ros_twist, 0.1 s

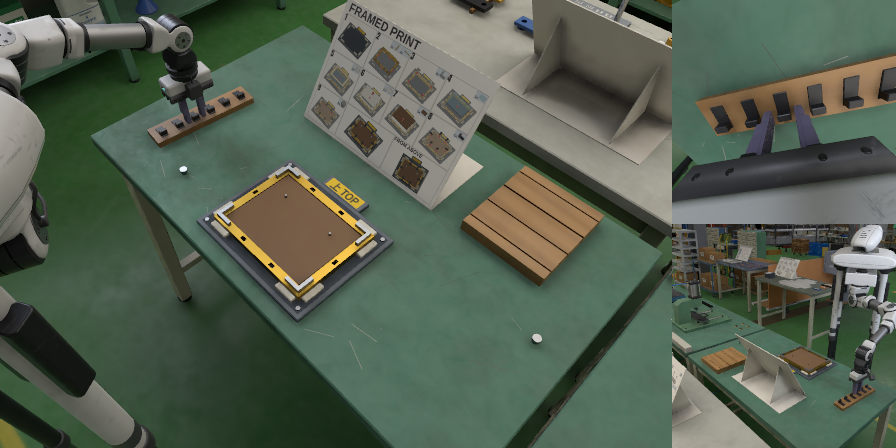R 845 76 33, -1 0 -100, 83 -56 0, 29. Base. Camera -31 -544 931, 58 17 -80, 29 -96 1

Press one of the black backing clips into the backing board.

twist: {linear: {x: 0.000, y: 0.000, z: 0.000}, angular: {x: 0.00, y: 0.00, z: 0.00}}
gripper: {position: 0.000}
cmd_vel: {linear: {x: 0.000, y: 0.000}, angular: {z: 0.00}}
